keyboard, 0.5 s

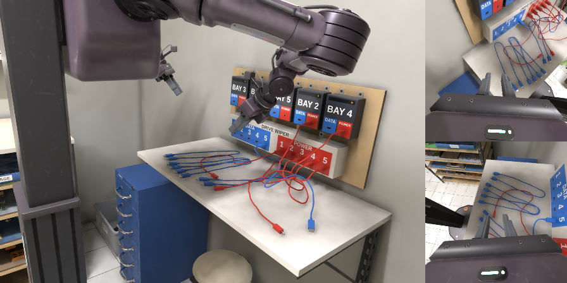R 88 264 943, -50 76 41, 63 0 77, 29. L -130 213 1266, 61 79 -9, -15 0 -99, 23. Base. Camera 453, 2 31 95, 100 -5 0

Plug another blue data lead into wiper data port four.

R> a59 f23 w4 i1 q29 j1
